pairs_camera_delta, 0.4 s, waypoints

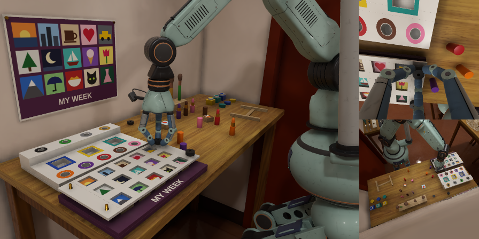R -64 58 789, -5 95 32, 85 -13 52, 19, tips 0 -18 147, 13 8 146, -18 8 147. Base. Camera 370, 4 -94 -33

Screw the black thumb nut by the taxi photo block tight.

position x=+1 y=-1 z=-1 rotation rx=+0.7 ry=-18.0 rz=-6.2 grip=+7 thumb thumb_x=+0 thumb_y=-5 thumb_z=+0 index index_x=+4 index_y=+2 index_z=+0 middle middle_x=-4 middle_y=+2 middle_z=+0 | base forward=+0 left=+0 turn_left=+0.0
